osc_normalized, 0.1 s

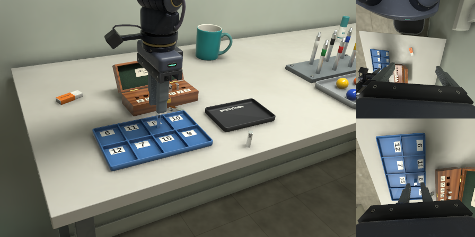R 521 -107 65, 0 0 -100, 0 100 0, 26. L 356 124 305, 0 0 -100, 0 100 0, 110. Camera 253 -670 416, 42 74 -53, 89 -46 5

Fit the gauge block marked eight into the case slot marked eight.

[0.001, -0.001, -0.008, 0.000, 0.001, -0.014, 0.53, 0.000, 0.000, 0.000, 0.000, 0.000, 0.000, -1.00]
